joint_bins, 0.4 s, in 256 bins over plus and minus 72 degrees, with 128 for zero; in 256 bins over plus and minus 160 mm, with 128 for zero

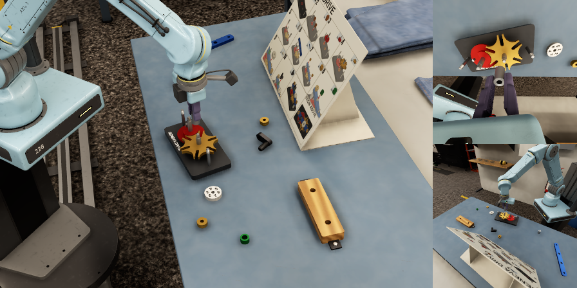R joints -16 36 -5 91 -13 63 113, 599 119 135, -1 0 -100, 86 -51 -1, 17. Torso joints 535. Camera 1344 -786 1064, -46 60 -66, 83 56 -7

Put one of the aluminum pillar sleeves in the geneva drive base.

135 139 127 110 127 136 118 0 128
